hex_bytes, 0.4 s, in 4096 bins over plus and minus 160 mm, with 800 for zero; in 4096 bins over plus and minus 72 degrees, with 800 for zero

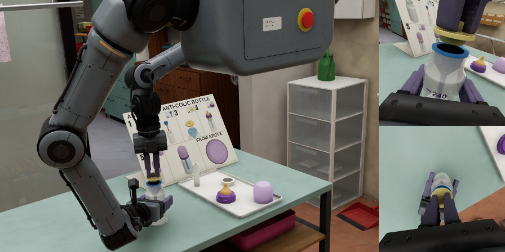R -139 489 1188, 0 100 0, 99 -1 16, 14. L -132 587 1207, 33 14 93, 94 0 -33, 65. Base. Camera 654, -2 28 96, 100 6 0

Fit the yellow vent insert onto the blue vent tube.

801808892800800800EA2800800800800800800692800800800
